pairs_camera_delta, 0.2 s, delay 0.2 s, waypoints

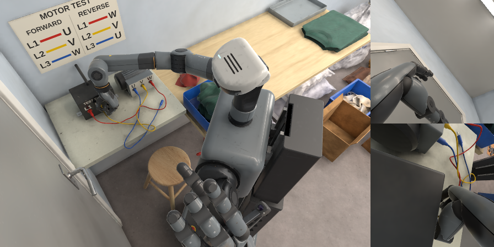R -376 -53 1182, -57 66 49, 81 37 45, 0, tips 14 37 108, 24 51 110, 6 45 64, -14 43 57. L 9 72 317, -57 -81 -15, -17 -6 98, 96, tips 17 13 122, 29 -106 123, 6 -107 125, -18 -107 121. Base. Camera 986, -1 -56 -83

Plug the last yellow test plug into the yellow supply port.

R: position x=+0 y=+1 z=-1 rotation rx=-0.1 ry=-0.1 rz=-0.6 grip=+10 thumb thumb_x=+4 thumb_y=-9 thumb_z=+0 index index_x=+1 index_y=+14 index_z=-1 middle middle_x=+0 middle_y=-1 middle_z=+10 ring ring_x=+0 ring_y=-2 ring_z=+10 | L: position x=+0 y=+1 z=+0 rotation rx=-0.1 ry=+0.0 rz=+0.0 thumb thumb_x=+0 thumb_y=+0 thumb_z=+0 index index_x=+0 index_y=+0 index_z=+0 middle middle_x=+0 middle_y=+0 middle_z=+0 | base forward=+0 left=+0 turn_left=+0.0
